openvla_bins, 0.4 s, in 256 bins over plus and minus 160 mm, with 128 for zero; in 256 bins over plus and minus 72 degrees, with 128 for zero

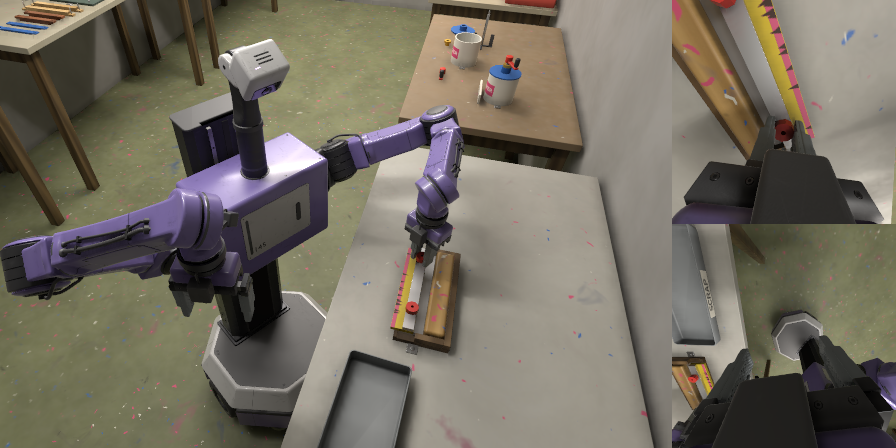R -199 143 768, -1 71 70, -100 -7 5, 94. L 206 78 1088, -2 71 70, -68 -52 51, 25. Base. Camera 871, 1 -71 -70

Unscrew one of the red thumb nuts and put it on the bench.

128 128 128 128 128 128 255 127 128 127 129 82 83 0 128 128 128
